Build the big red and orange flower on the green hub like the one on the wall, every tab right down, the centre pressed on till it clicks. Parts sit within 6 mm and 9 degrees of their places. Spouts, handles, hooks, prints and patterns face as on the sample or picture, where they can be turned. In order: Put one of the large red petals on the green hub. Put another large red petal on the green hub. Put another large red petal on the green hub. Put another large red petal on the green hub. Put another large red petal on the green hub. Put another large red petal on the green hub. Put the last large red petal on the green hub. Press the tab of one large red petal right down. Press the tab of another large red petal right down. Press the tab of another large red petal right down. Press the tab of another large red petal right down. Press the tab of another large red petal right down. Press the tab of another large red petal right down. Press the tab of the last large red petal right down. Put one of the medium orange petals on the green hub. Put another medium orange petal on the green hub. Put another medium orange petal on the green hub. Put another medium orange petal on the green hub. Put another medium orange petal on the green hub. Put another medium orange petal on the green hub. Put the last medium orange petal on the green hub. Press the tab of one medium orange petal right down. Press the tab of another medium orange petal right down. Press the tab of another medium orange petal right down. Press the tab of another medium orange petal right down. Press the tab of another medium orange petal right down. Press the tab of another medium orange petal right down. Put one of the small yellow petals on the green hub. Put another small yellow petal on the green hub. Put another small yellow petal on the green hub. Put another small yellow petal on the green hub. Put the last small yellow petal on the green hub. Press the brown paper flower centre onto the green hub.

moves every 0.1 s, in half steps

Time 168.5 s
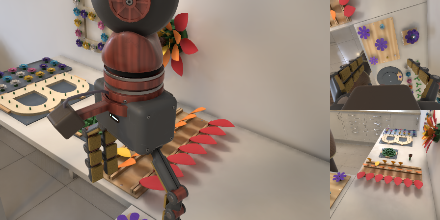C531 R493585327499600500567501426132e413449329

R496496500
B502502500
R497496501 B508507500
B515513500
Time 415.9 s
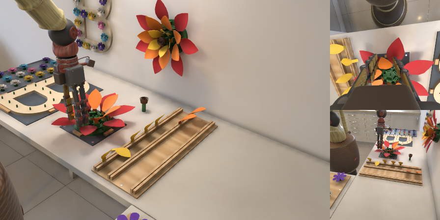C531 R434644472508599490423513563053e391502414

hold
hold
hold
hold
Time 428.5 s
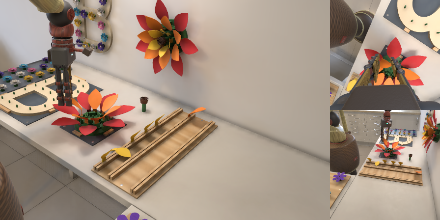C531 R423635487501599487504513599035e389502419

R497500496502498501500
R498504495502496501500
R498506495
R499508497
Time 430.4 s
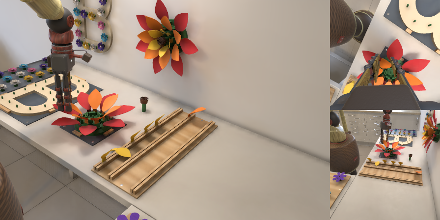C531 R422640487500599488503512599035e390504422

R503504499
R503504499
R501506498
R502506496
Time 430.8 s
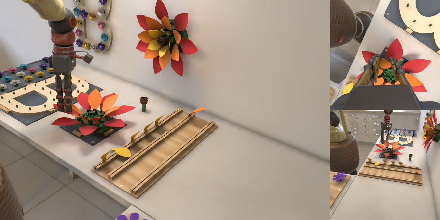C531 R422641487499599487503513599035e391504423

R502506496
R504506497
R504506497
R501506498
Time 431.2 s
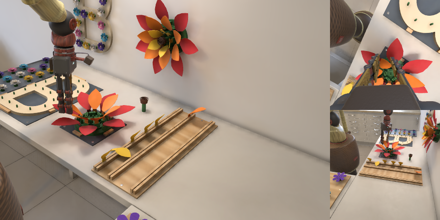C531 R423642487499599487503513599035e391505423

R501506498
R502506496
hold
hold
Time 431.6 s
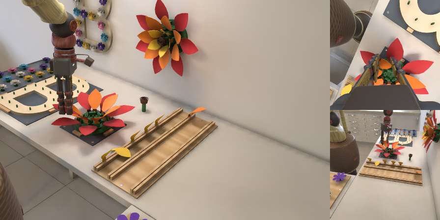C531 R423643487499599487503513599035e391506424

R501500498
hold
hold
R499498497502500501519
hold
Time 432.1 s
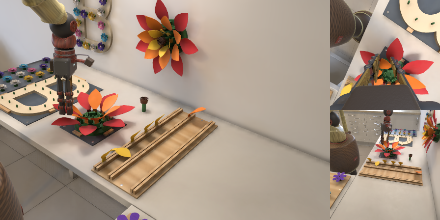C531 R423644487499599487503513599035e391506424

hold
R501498498500500500500
hold
hold
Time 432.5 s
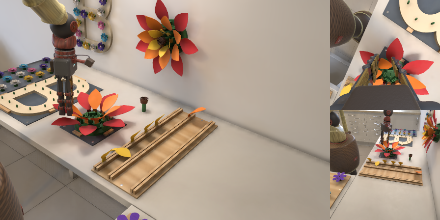C531 R423644487498599487503513599044e392506424

hold
hold
hold
hold
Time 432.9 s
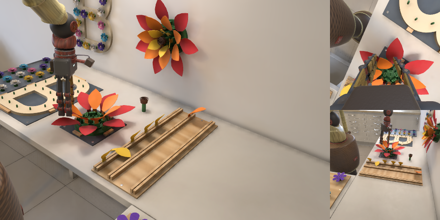C531 R423644487498599487503513599054e391506424

R495476497
R498454499500506500500
R528440502501534498500
R564442504501564498500
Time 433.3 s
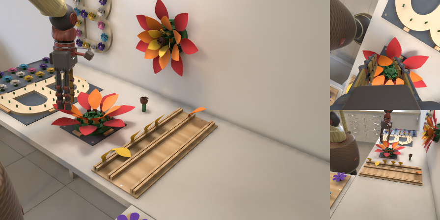C531 R425636487498599488513512598054e391503421

R590452505500584500500
R600466508500594500500
R603476507501596498500
R599484505499596497500
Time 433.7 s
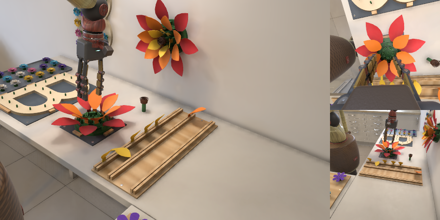C531 R446628490491599492572512568054e401504422

R599490505499598497500
R599494505499598497500
R601496506500596496500
R601498506500596496500
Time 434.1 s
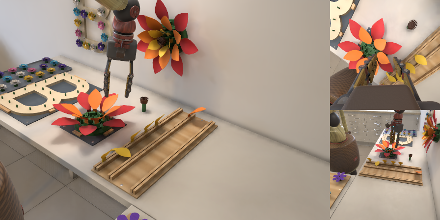C531 R468627491488599498599512501054e413508425

R600498508499598497500
R600496508499598497500
R601496506499596497500
R601496506498596499500
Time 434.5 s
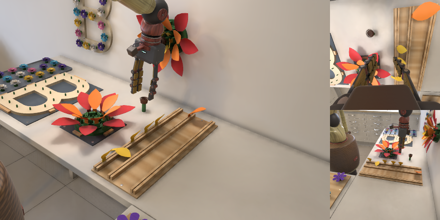C531 R490627494490599504574510433054e425514428

R601498506498598499500
R601498506501598498500
R599500505501596498500
R599502507500596500500
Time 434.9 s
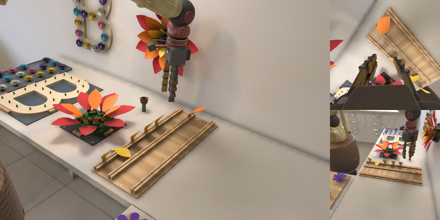C531 R513628495495599508510509401054e437522430

R598506509500596500500
R596512508500592500500
R583516506500582500500
R568520506501568498500
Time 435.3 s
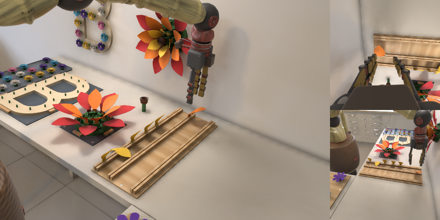C531 R534631497499600509444507417054e449535434

R543522503501544498500
R519522502501522498500
R505514503
R499504502501502498500
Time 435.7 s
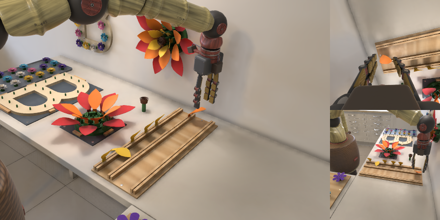C531 R541636498501600509427507432054e453541435

hold
hold
hold
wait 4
R496496500
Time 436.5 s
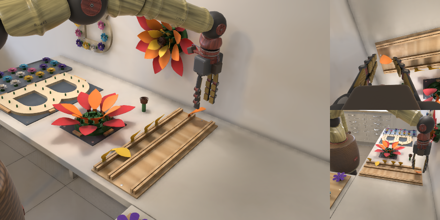C531 R541636498502600509427508432054e453541435

hold
R496496498
hold
Re505524504
hold
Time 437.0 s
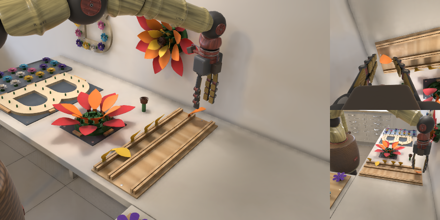C531 R540636498502600509427508432054e453541435

hold
hold
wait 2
R498512499
R497526501
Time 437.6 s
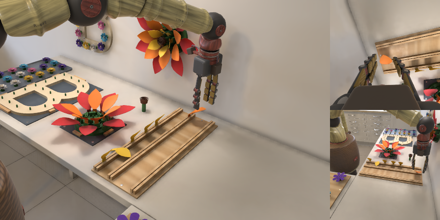C531 R540638498502600509427508432054e453542436

R496534503498502499500
R496530503498502499500
R494526504
R492520503
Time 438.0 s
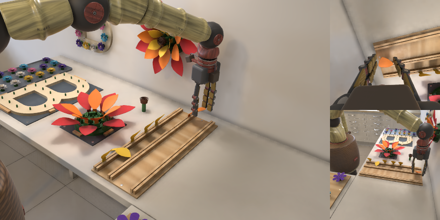C531 R540645499502600508427507432054e454546437

R493510501
hold
R498496499
hold
R499498497
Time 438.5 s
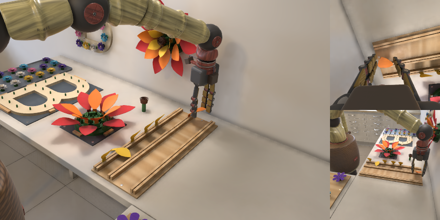C531 R539646500502600508427507432054e454546437

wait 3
R496496498500500500481
hold
R498496499
hold
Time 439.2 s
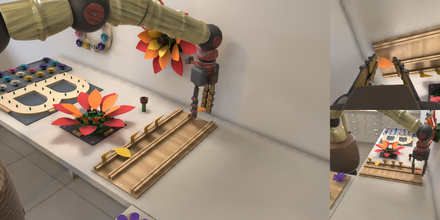C531 R540647500502600508427507432048e454546437

hold
hold
hold
hold
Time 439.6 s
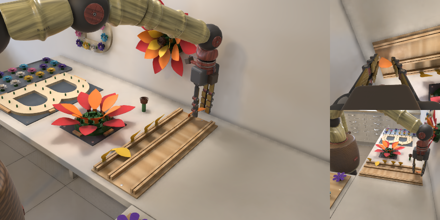C531 R540646500502600508426507433040e454546438

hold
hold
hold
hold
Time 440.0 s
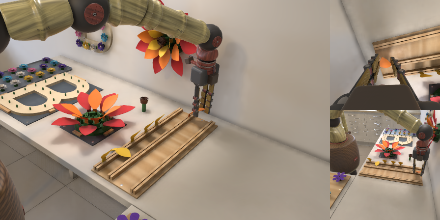C531 R540646500502600508427507432035e454547437

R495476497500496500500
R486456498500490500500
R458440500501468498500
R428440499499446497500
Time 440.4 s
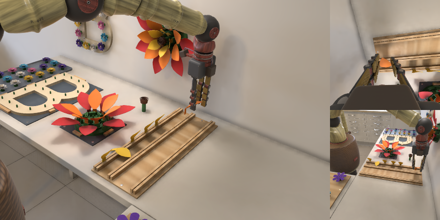C531 R536640500501600509435507424036e451540436

R411438502499432497500
R403442503498424499500
R400448501498420499500
R397456502500418500500
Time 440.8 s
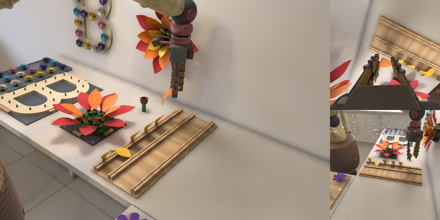C531 R513626501499600509492509401037e437524433

R395464501500414500500
R391472501500412500500
R388482502500412500500
R388490502502412501500
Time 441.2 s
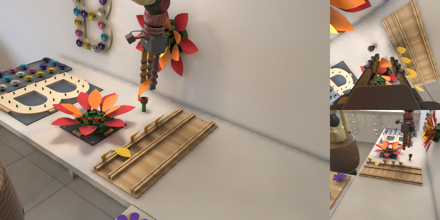C531 R489621501495600507555509417035e423513430

R389498501502410501500
R389500501502410501500
R389504501501410503500
R389508501501410503500
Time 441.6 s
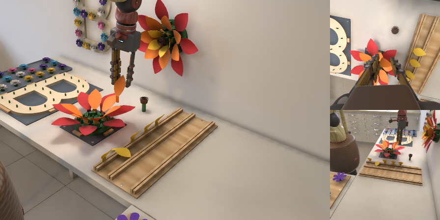C531 R465622502491600504595510469035e412507427

R391514501501410503500
R392518500501412503500
R394524499501416503500
R400524501501420503500
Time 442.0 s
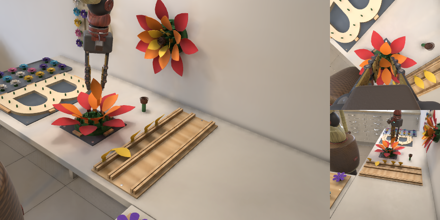C531 R445627502489599499596511526035e402505427

R413522501500430504500
R429522500500442504500
R454522498501462503500
R475522497501480503500
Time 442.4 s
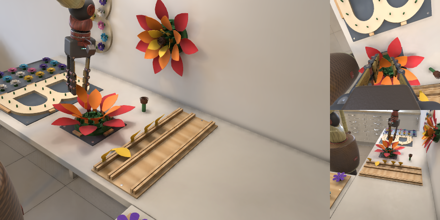C531 R429632503489599494576512564035e396505429

R491514496501490503500
R497504496
Re498518495
hold
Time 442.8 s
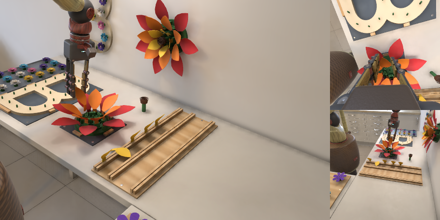C531 R428635503489599494573513568035e396506430

Re499512497
hold
hold
hold
hold
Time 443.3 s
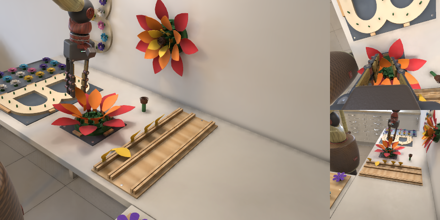C531 R428634503489599494573513568035e396507429

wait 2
R502496496
hold
R502498496
hold
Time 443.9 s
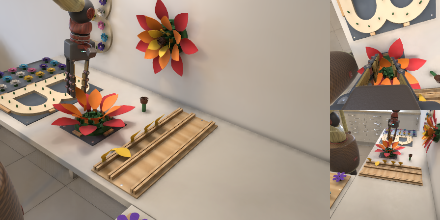C531 R428635503488599494573513568035e396507429

hold
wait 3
R496500498500500496500
R496506498499498493500
R496506498
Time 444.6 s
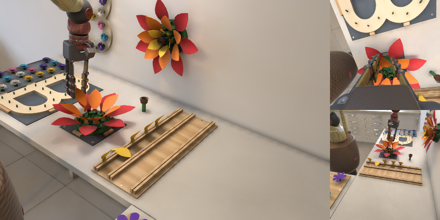C531 R428636503491599493573511568035e395507429

R499504497501500498500
R502504496
R500504496
R499502497
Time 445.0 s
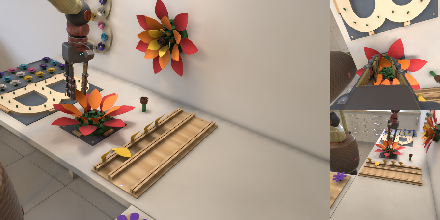C531 R428637503492599493573510568035e395508430

R499502497
R499504497
R499506497
R499506497
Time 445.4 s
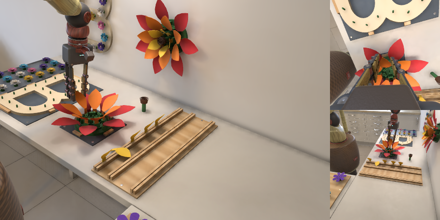C531 R428639503492599493573510568035e396508430

R499506497
hold
hold
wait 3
R500500496502500501500
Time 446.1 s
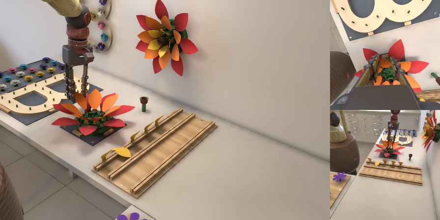C531 R427640503492599493573510568035e396509431

R500500496503498504500
R503502495
R502504496
R500506496
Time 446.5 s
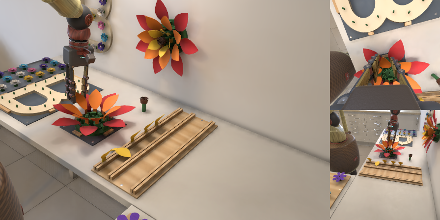C531 R428640503490599494572511569035e397509431

R500506496
R501508494
R503508495
R503506495
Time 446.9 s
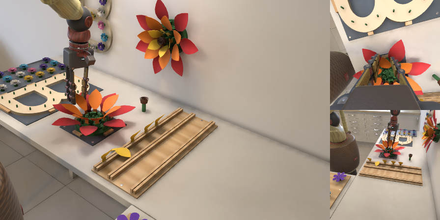C531 R428642503490599494572511569036e397510431

R502506496
R500506496
R501506494
hold
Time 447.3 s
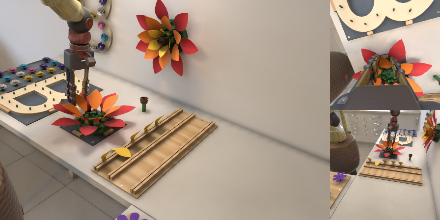C531 R428643503490599494572511569036e397510432

hold
hold
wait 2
R499498497500500500519
hold
